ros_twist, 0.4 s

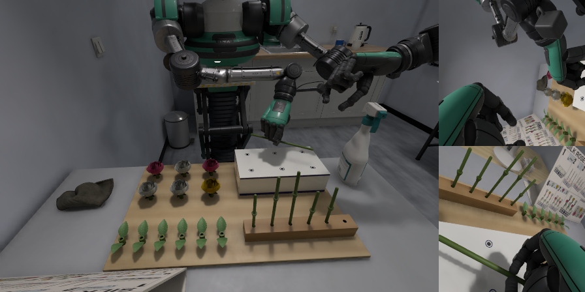R 422 131 915, 1 -1 -100, 82 -58 2, 0, tips 17 37 106, 19 54 108, 7 45 65, -10 42 57, -21 41 52. L 537 207 1095, 38 -59 -71, 60 74 -30, 10, tips 15 -29 124, 15 -65 125, 6 -43 74, -10 -41 66, -21 -39 59. Base. Camera 961 -97 1272, -84 6 -54, 9 100 -3

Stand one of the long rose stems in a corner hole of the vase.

right_twist: {linear: {x: 0.012, y: -0.016, z: 0.088}, angular: {x: -0.38, y: -0.21, z: 0.37}}
right_gripper: {position: 0.000}
right_thumb: {thumb_x: 0.000, thumb_y: 0.000, thumb_z: 0.000}
right_index: {index_x: 0.000, index_y: 0.000, index_z: 0.000}
right_middle: {middle_x: 0.000, middle_y: 0.000, middle_z: 0.000}
right_ring: {ring_x: 0.000, ring_y: 0.000, ring_z: 0.000}
right_little: {little_x: 0.000, little_y: 0.000, little_z: 0.000}
left_twist: {linear: {x: 0.000, y: 0.000, z: 0.000}, angular: {x: 0.00, y: 0.00, z: 0.00}}
left_gripper: {position: 0.011}
left_thumb: {thumb_x: 0.000, thumb_y: 0.000, thumb_z: 0.000}
left_index: {index_x: 0.000, index_y: 0.000, index_z: 0.000}
left_middle: {middle_x: 0.000, middle_y: 0.000, middle_z: 0.000}
left_ring: {ring_x: 0.000, ring_y: 0.000, ring_z: 0.000}
left_little: {little_x: 0.000, little_y: 0.000, little_z: 0.000}
cmd_vel: {linear: {x: 0.000, y: 0.000}, angular: {z: 0.000}}
